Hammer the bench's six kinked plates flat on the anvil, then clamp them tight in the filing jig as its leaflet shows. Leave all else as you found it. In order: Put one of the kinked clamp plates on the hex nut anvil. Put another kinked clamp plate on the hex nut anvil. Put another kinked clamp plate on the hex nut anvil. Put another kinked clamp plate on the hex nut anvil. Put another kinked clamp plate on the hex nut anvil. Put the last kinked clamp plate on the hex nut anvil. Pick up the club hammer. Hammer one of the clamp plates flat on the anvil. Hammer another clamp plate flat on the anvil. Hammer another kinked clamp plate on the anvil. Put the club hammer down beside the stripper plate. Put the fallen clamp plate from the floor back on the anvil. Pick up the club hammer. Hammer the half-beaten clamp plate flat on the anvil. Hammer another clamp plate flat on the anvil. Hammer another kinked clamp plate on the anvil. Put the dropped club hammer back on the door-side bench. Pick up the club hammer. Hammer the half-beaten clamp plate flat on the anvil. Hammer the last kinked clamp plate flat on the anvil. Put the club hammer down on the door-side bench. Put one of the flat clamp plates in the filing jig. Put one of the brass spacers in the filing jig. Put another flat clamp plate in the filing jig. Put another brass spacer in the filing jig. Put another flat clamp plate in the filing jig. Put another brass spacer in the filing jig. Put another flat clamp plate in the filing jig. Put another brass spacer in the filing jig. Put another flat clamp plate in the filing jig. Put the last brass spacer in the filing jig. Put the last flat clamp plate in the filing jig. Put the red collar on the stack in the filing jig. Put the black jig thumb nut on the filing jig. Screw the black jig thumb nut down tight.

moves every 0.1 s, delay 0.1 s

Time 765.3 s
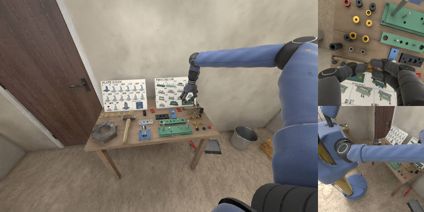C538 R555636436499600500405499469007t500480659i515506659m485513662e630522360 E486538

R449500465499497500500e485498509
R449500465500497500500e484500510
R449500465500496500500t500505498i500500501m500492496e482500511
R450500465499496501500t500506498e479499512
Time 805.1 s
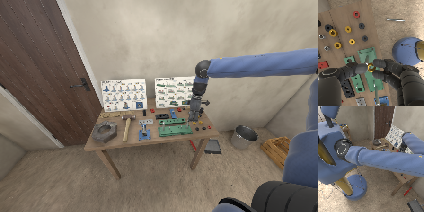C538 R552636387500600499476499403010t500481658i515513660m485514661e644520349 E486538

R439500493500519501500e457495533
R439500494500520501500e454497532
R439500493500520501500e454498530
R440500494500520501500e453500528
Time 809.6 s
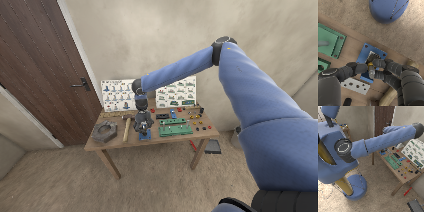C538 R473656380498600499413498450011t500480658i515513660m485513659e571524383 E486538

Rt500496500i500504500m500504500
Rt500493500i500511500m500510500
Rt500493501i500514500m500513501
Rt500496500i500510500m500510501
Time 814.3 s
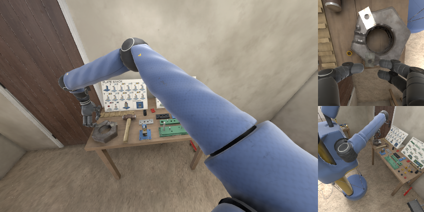C538 R380651391500600498498498400034t500471658i515528660m485528660e478525360 E486538

R502519501
R502516500
R501511500
hold
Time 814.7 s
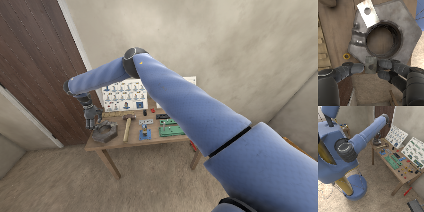C538 R380659392500600498498498400034t500471658i515528660m485528660e478532362 E486538

R500501499
hold
R501499499
Rt500506500i500496500m500496500
Rt500507500i500495500m500495500
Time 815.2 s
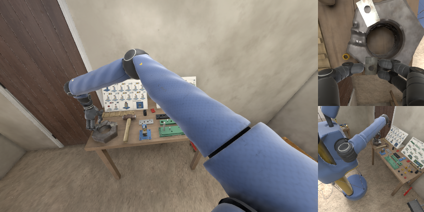C538 R380659392500600498498498400032t500472658i515527660m485527660e479532362 E486538

R500498499m500495500
Ri500495500m500495500
Rt500497500i500499500m500499500
Rt500498499m500499499
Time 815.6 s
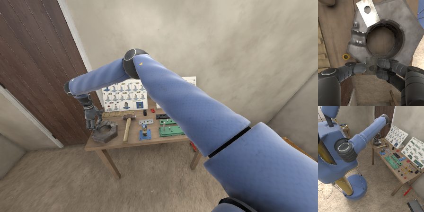C538 R380659392500600498498498400023t500476659i515523660m485522661e478532362 E486538

Rt500501499i500499499m500498499
Rt500503499i500497499m500497499
Rt500503500i500497500m500497500
Rt500501500i500499500m500499500
Rt500502499i500498499m500498499
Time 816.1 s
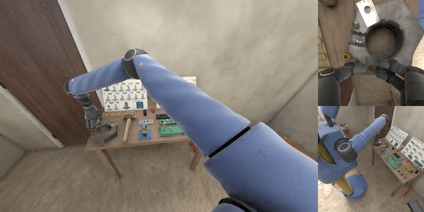C538 R380659392500600498498498400023t500476659i515522660m485522660e478532362 E486538

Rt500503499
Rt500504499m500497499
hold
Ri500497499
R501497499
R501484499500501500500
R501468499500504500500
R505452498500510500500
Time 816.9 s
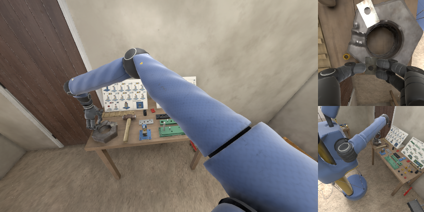C538 R380655392500600498497498400023t500476659i515522660m485522660e480528362 E486538

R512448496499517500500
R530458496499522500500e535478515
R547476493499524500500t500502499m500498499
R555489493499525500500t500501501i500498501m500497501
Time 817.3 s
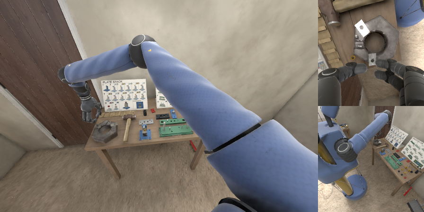C538 R389637391499600499472499404017t500480658i515519659m485519659e496518369 E486538

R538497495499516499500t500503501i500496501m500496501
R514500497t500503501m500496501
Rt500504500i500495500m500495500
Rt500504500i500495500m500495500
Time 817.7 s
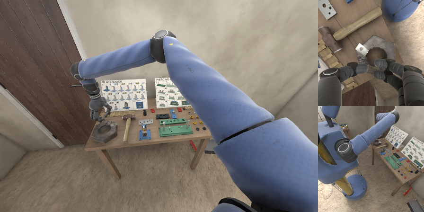C538 R400636389499600498455498411010t500483658i515516660m485515660e504518372 E486538

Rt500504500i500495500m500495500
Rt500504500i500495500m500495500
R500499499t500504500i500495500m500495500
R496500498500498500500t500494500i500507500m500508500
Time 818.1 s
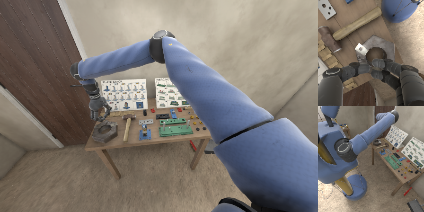C538 R401636389499600498455498411000t500487659i515510660m485509660e504519373 E486538

R485504499500492500500t500484501i500517500m500518500
R475509499501485500500i500516500
R469512499501480500500
R469513500501480500500m500504500
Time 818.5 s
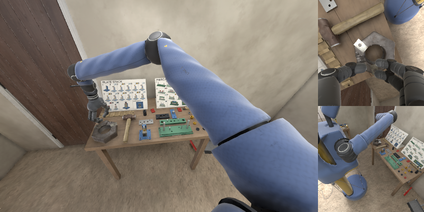C538 R393639389500600498469498405028t500474660i515524660m485524660e494520369 E486538

R473514500501485501500t500500499
R479515500501492501500
R485514500
R490511500
